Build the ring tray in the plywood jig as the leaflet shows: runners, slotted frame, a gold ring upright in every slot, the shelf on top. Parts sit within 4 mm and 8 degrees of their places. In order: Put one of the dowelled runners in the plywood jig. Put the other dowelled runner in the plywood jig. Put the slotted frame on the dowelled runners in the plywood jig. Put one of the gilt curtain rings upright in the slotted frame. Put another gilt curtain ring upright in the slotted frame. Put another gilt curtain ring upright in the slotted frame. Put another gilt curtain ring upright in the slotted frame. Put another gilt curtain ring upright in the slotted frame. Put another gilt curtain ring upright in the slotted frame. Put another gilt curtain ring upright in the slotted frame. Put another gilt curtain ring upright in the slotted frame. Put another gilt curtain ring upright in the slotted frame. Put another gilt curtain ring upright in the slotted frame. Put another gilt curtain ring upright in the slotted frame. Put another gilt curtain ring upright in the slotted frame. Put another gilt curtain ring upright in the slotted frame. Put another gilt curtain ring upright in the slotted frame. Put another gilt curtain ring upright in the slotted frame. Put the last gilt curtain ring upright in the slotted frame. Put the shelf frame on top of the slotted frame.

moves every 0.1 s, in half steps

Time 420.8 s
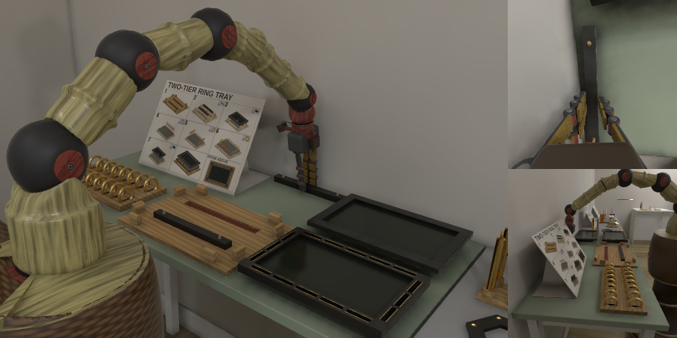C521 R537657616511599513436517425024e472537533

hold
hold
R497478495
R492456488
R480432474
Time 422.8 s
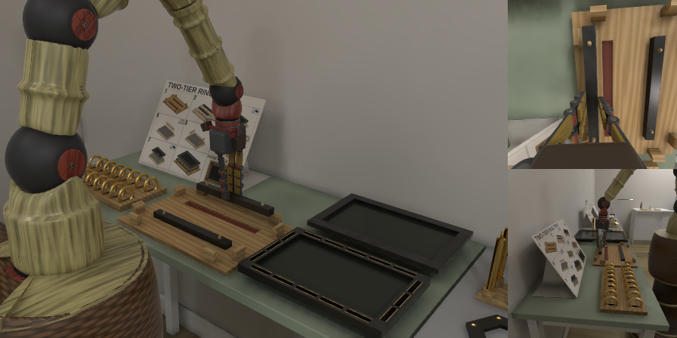C521 R480646573503600502436503423023e443498510

R478498496
hold
hold
hold
hold
hold
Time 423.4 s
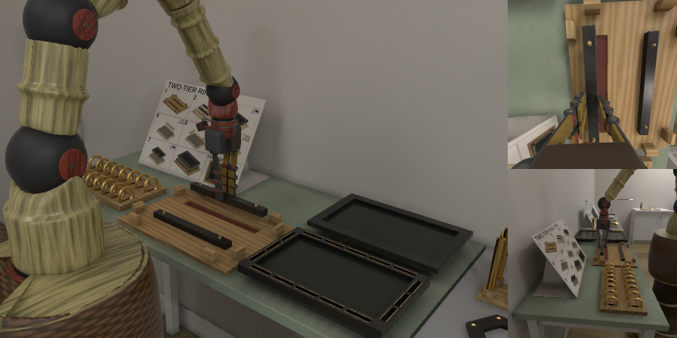C521 R477646573500600500437500423023e443498511

R500496500
hold
hold
hold
R487504484511500495500
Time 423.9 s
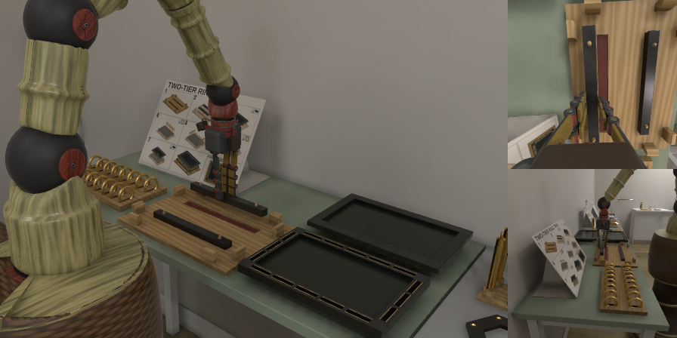C521 R477646573501600501437501423023e443498511

R474514471520500490500
R468522465526500485500
R475520473524500485500
R485520483516500492500
R496518493
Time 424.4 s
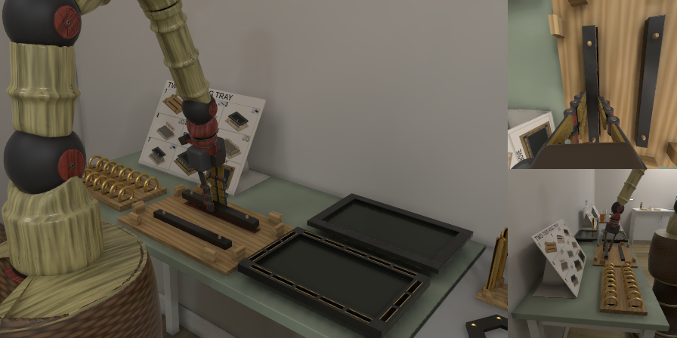C521 R471652567511598519438521425023e437496504

R504514494499500498500
R507506492
R502502490498500496500
R498500492496502497500
R498502496490500503500
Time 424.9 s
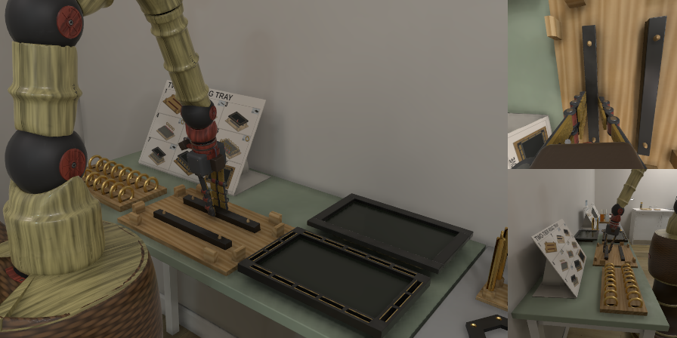C521 R472654566512598517438521424023e438497506

R500502500483500511500
R503504501478500518500
R504504503478500518500
R501502502486500512500
hold
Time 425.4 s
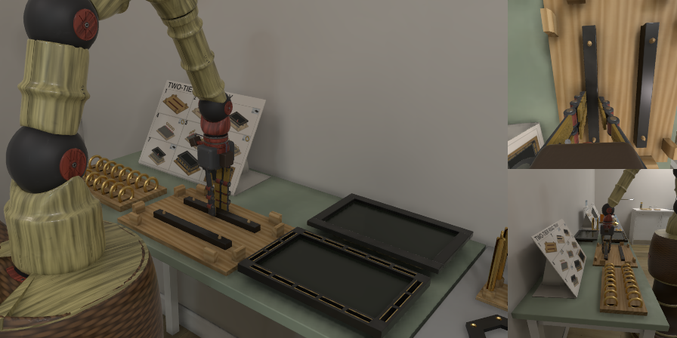C521 R473655568500600500437500423023e443501513

hold
hold
R498500496500500500517
hold
hold
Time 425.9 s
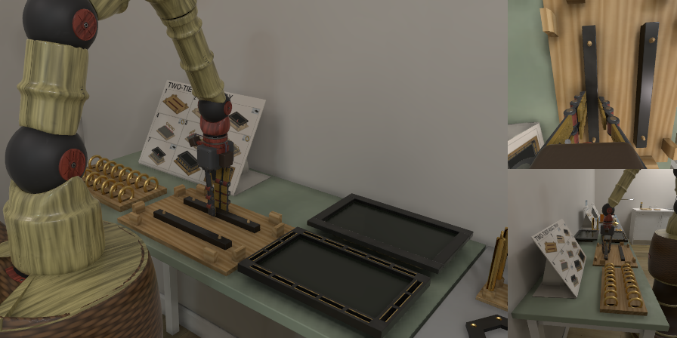C521 R473655568500600500437500423024e443501513

hold
R502496499
hold
hold
hold
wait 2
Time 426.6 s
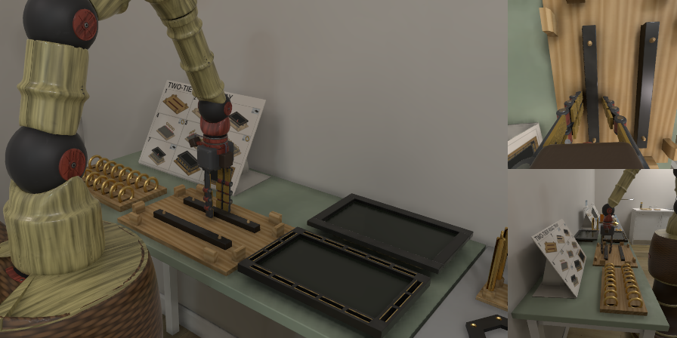C521 R473656568500600500437500423040e443501513

R499474498
R503452492
R513440469
R526450437502500499504
R543466408
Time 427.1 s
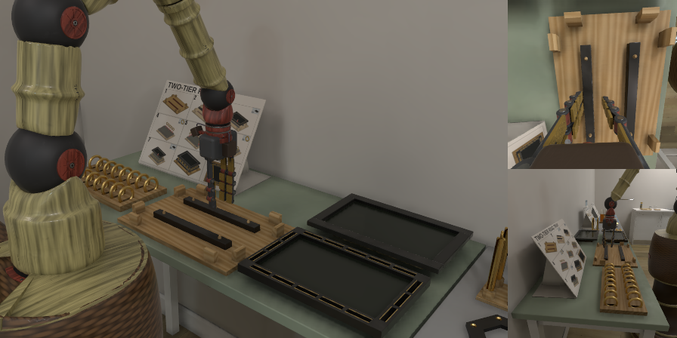C521 R476645560501600501437502423040e441494505

R550484391502500499500
R553494385
R552496383501500497500
R552494383
R552494383501500497500
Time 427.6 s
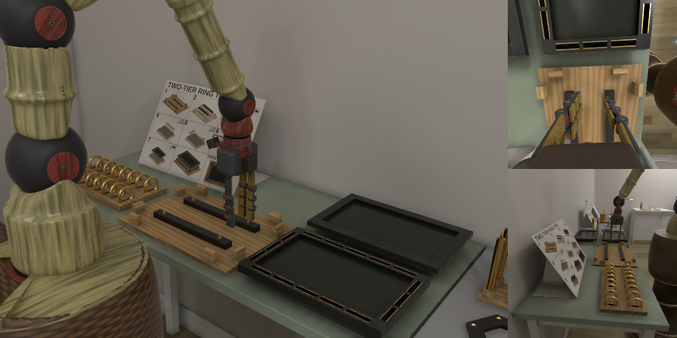C521 R490644531502600504437504423044e444489488

R554494382
R554496382501500497500
R554496382
R554494382500500496500
R552494383
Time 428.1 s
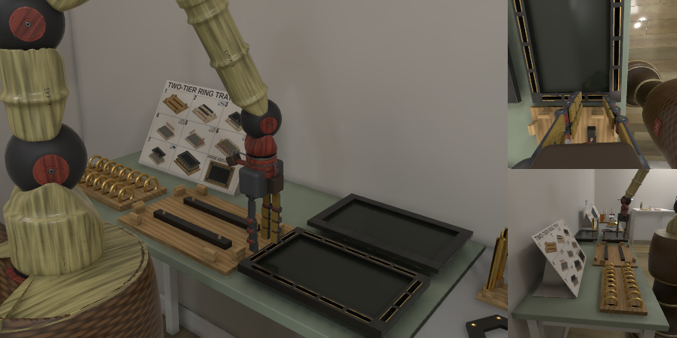C521 R504643501503600507437507423044e448487473

R552496383498502496500
R553496388498500496500
R549496394499500498500
R538494416499500498500
R526496442
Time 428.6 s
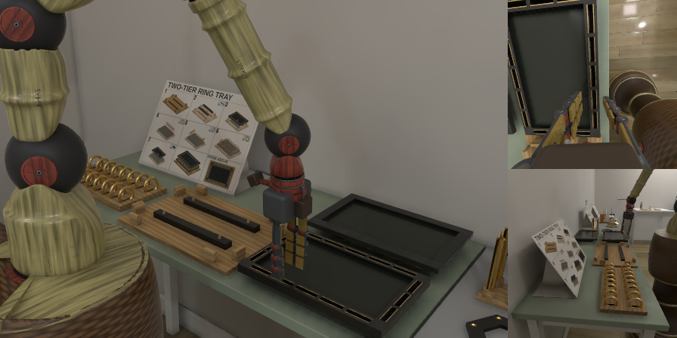C521 R515642478504600508437509423044e453487462

R512496471
hold
hold
R498498501499500498500
hold
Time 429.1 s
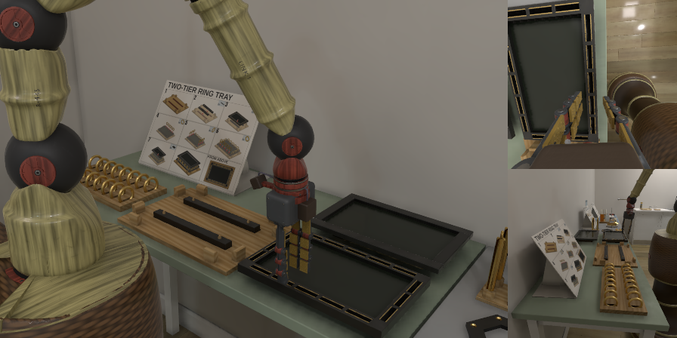C521 R517642474505600507437509423044e453487461

hold
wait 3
R496496502
hold
R496498500
hold
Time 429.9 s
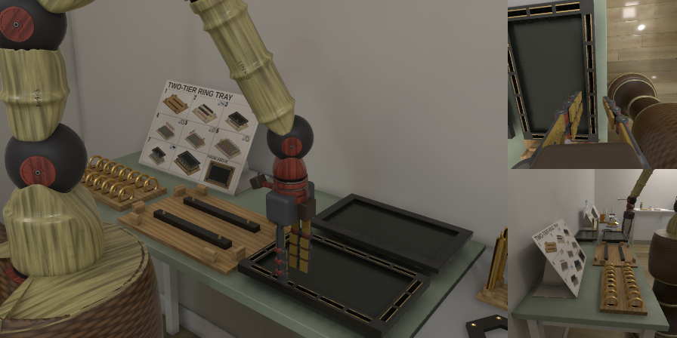C521 R517642474505600507437509423044e453487461

hold
R511504490
R524512481
R533522476
R534528478
